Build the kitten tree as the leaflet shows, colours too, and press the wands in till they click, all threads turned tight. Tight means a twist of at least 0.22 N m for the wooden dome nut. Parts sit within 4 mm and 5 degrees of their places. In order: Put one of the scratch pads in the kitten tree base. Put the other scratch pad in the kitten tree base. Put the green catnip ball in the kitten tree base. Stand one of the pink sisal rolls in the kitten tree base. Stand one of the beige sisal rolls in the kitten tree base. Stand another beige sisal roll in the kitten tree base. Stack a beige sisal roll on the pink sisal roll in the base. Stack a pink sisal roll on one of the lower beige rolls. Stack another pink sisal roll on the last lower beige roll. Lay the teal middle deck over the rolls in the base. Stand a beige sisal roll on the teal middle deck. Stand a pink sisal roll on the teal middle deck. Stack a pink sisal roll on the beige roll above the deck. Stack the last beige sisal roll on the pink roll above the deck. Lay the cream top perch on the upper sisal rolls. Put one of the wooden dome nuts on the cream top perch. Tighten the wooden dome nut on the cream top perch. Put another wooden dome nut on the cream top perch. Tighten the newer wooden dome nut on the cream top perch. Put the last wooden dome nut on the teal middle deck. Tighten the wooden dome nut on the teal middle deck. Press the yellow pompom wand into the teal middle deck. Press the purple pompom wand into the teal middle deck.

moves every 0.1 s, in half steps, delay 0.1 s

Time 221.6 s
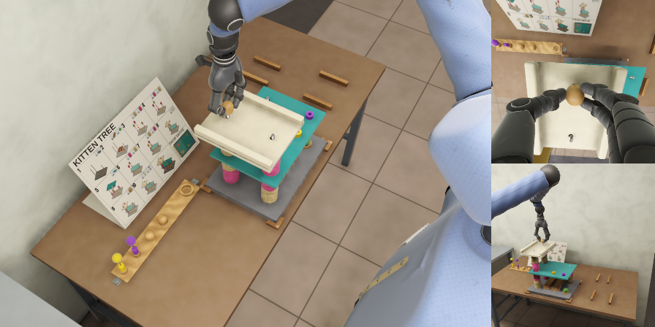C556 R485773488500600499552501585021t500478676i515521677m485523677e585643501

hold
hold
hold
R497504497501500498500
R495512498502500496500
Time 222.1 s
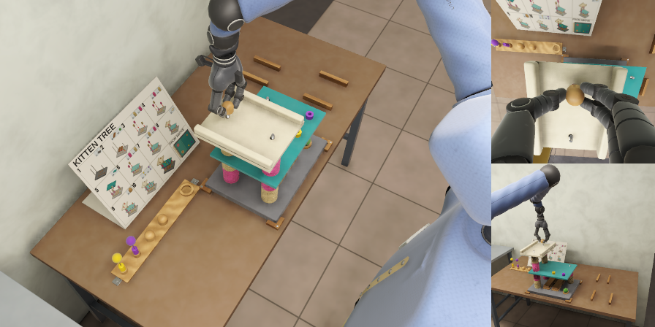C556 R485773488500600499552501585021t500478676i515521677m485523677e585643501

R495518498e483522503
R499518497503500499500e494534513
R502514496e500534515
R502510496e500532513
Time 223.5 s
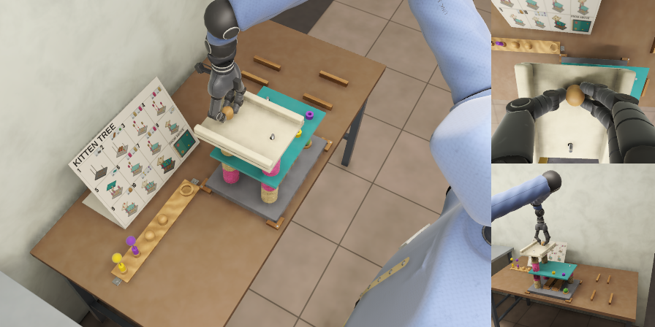C556 R484779488501600501553498585021t500478676i515521677m485523677e582651503

R496498498500578500500
R497498501499594502500e506528511
R497498501501598503500
R497498501502598501500
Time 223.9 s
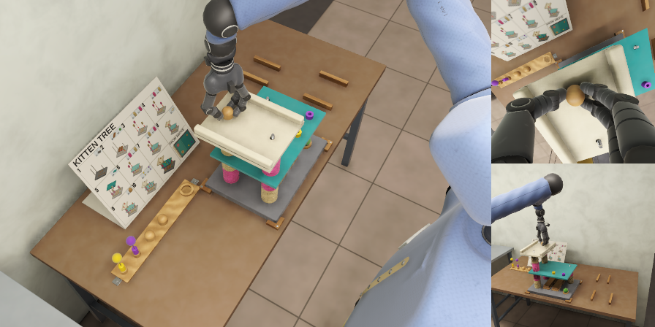C556 R484779488501600500590499543021t500479676i515521677m485523677e583655505

R497498501500598500500
R499498502500600500500e502528510
R500498500500600500500
R500498500502598501500t500513495i500489497m500486496
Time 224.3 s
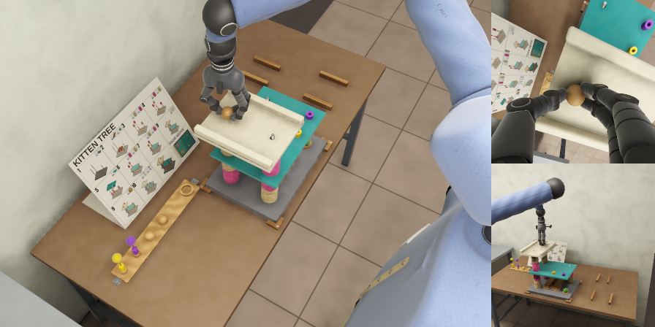C556 R484779489502600500595498469021t500479675i515521677m485523677e584660507

R500498500502598501500e507522508
R501498498502600501500
R501498498502598501500
R501498498500596500500e507524508
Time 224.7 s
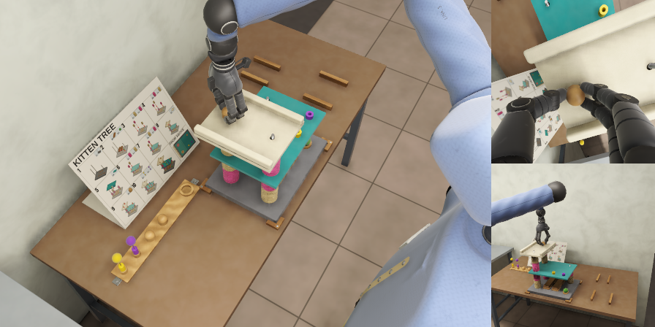C556 R485779489501600500550499413021t500479675i515521677m485523677e586665509

R501498498500596500500
R502498496502596501500t500512496i500490497m500488497
R502498496502594501500e504522506
R500498496502594501500
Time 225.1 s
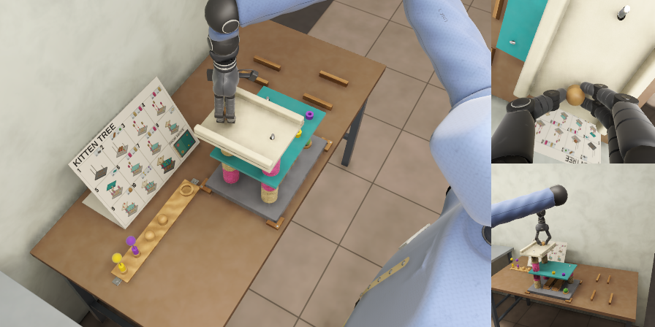C556 R485779489501600500489500401021t500479676i515521677m485523677e588670510

R500498496502590501500e502502501
R499498497500588500500t500511496i500492497m500490497e500482496
R499500497500590500500t500510496
R500498496500592500500i500493497m500491497e499510502
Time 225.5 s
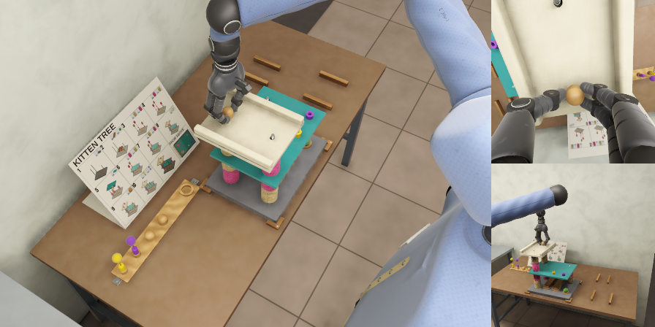C556 R486779489501600500429500430021t500478676i515521677m485522677e588669511

R499498497500592500500i500494498
R497500497500590500500t500511496i500493498e497506501
R498498495502588501500t500512496m500491497e495488496
R498498495503590499500t500513495i500492497m500490497e495494498
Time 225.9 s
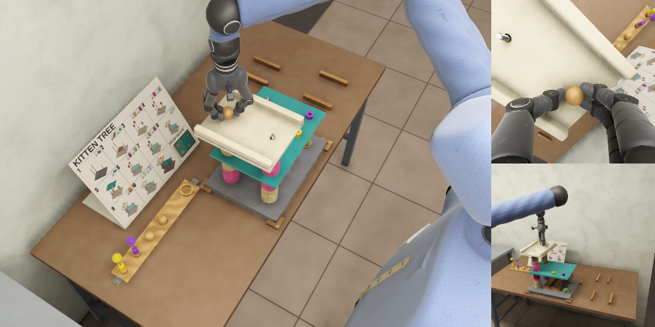C556 R486779488500600500400500499021t500477676i515520677m485522677e588671511

R497498497500592500500t500512496i500493498m500492498
R497498497500594500500t500505498i500497499m500496499e500520504
R497498497500594500500t500499500i500501500m500501500
R497498497500570500500t500498500i500502500m500502500
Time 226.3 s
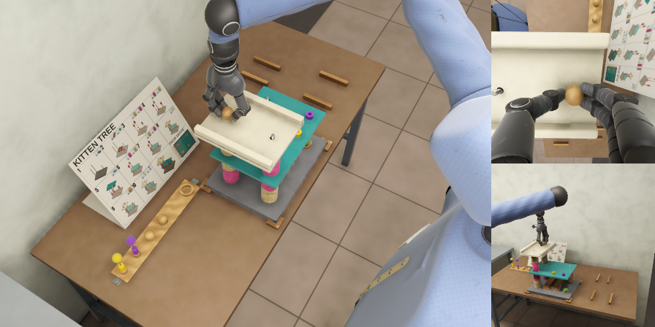C556 R485779488501600501423500564022t500477676i515520677m485522677e587671511

R499498497500532500500t500497500i500504500m500503500
Rt500497500i500504500m500504500
Rt500495500i500506500m500505500
Ri500505501
